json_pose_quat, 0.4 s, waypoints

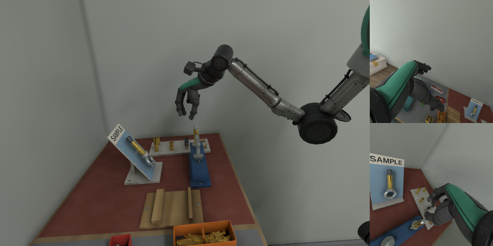R 490 -460 182, 14 -8 -99, 59 -79 15, 28, tips 15 25 124, 24 68 125, 6 68 126, -10 40 66, -22 39 59. L 393 118 569, 49 -63 -60, -82 -56 -8, 96, tips 15 12 123, 21 -106 124, 4 -106 125, -13 -107 122, -28 -104 102. Base. Camera 531 255 398, -4 -94 -33, -100 7 -7
{"right": {"position": [0.490, -0.460, 0.182], "rotation": [0.061, 0.945, 0.317, 0.054], "gripper": 0.028, "thumb": [0.015, 0.025, 0.124], "index": [0.024, 0.068, 0.125], "middle": [0.006, 0.068, 0.126], "ring": [-0.010, 0.040, 0.066], "little": [-0.022, 0.039, 0.059]}, "left": {"position": [0.393, 0.118, 0.569], "rotation": [0.175, 0.782, -0.434, 0.412], "gripper": 0.096, "thumb": [0.015, 0.012, 0.123], "index": [0.021, -0.106, 0.124], "middle": [0.004, -0.106, 0.125], "ring": [-0.013, -0.107, 0.122], "little": [-0.028, -0.104, 0.102]}, "base": [0.000, 0.000, 0.000]}

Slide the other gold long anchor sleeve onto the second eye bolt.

{"right": {"position": [0.600, -0.548, 0.118], "rotation": [0.048, 0.946, 0.317, 0.046], "thumb": [0.015, 0.026, 0.124]}}
